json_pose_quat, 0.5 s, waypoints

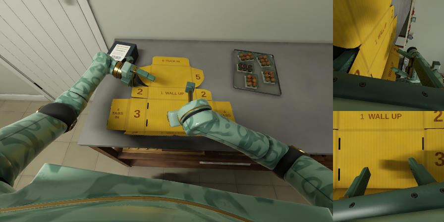R 407 -10 67, 48 15 -86, 35 -94 2, 80. L 532 135 68, -18 -94 -29, -19 -26 95, 109. Base. Head 8 61. Camera 156 9 534, 48 7 -87, 14 -99 0
{"right": {"position": [0.407, -0.010, 0.067], "rotation": [0.034, -0.950, -0.173, -0.259], "gripper": 0.080}, "left": {"position": [0.532, 0.135, 0.068], "rotation": [0.595, 0.794, -0.129, -0.015], "gripper": 0.109}, "base": [0.000, 0.000, 0.000], "head": [0.141, 1.061]}

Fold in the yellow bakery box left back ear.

{"right": {"position": [0.411, -0.012, 0.008], "rotation": [0.016, -0.951, -0.053, -0.303]}, "left": {"position": [0.532, 0.136, 0.069]}}
